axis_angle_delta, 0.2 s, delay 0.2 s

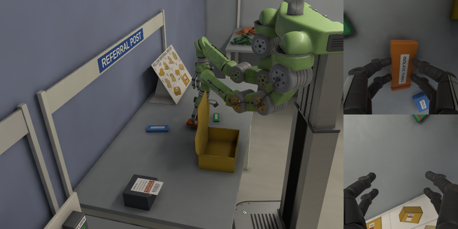R 378 -521 939, 0 0 -100, 70 71 0, 94, tips 19 -55 146, 18 55 147, -18 55 147, -18 -55 147. L 415 -248 837, 22 14 -97, 35 91 21, 35, tips 18 27 145, 18 -24 145, -18 -25 145, -18 28 147. Base. Camera 444 1309 1763, 6 -87 -49, -100 -4 -6

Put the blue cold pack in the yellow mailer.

right position: 6.2 6.8 0.1; rotation: 0.00 0.02 1.00 11.7; gripper: 9.4; thumb: 0.0 0.0 0.0; index: 0.0 0.0 0.0; middle: 0.0 0.0 0.0; ring: 0.0 0.0 0.0
left position: 1.7 2.0 9.9; rotation: 0.32 0.62 0.72 5.7; gripper: 2.0; thumb: 0.0 -0.8 -0.2; index: 0.0 1.4 -0.5; middle: 0.0 1.4 -0.4; ring: 0.0 -2.0 -0.7
base: 0.0 0.0 0.0
